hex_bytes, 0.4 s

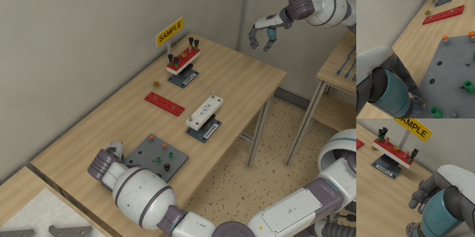R 363 884 1210, 0 100 0, -80 0 59, 28, tips 21 34 153, 34 82 155, 9 82 154. L -224 1072 704, -1 100 9, 15 9 -99, 0, tips 21 -45 153, 25 -69 155, 9 -54 83. Camera 1123, 0 75 66, 100 0 0

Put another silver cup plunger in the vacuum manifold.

800800800800800800C2480080080080080080080080080091F77A64680280281DFFF8008008008008008008007F17F5
